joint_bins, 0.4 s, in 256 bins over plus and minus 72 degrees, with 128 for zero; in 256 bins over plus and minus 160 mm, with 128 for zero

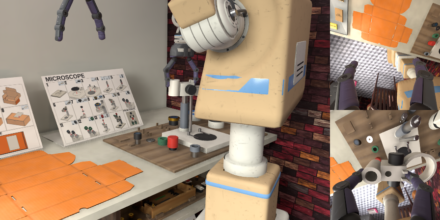R joints 126 28 -110 126 -69 23 -42, 314 -196 258, 0 1 -100, -66 -75 -1, 90, tips 0 -54 146, 0 52 147. L joints 159 24 -135 98 -78 57 -126, 350 290 438, 0 0 -100, 0 -100 0, 126, tips 0 75 146, 0 -74 147. Torso joints 531. Base. Camera -218 904 452, 47 -85 -24, -88 -48 1

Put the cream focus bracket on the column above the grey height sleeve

141 143 116 127 126 135 163 151 128 128 128 128 128 128 128 128 128 128 128 128 128 255 128 128 128 128 128 128 128 128 128 128
